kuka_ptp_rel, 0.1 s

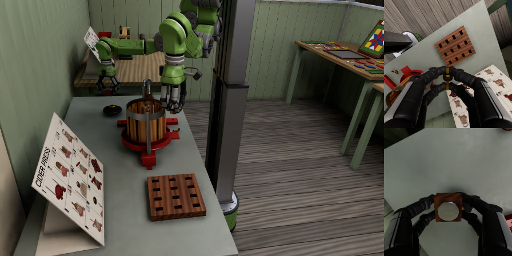R joints 1 -1 39 55 143 112 -18, 520 -211 114, 0 0 -100, -94 35 1, 44, tips 18 -29 146, 18 31 146, -18 31 146, -18 -30 146. L joints 63 -27 94 51 110 160 -75, 263 528 346, -1 0 -100, 53 85 0, 0, tips 18 7 147, 18 -8 147, -18 -8 146, -18 7 146. Torso joints 829. Base. Camera 403 1417 765, -20 -85 -48, -98 20 6

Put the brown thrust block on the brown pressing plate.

R: PTP_REL {A1 0.08, A2 0.21, A3 -0.14, A4 -0.19, A5 0.09, A6 -0.11, A7 -0.02}
R: GRIP(29.3)
L: PTP_REL {A1 -0.17, A2 -0.09, A3 0.06, A4 0.06, A5 -0.10, A6 0.04, A7 0.10}
SET_base({forward -17.5, left 15.3, turn_left -0.01})
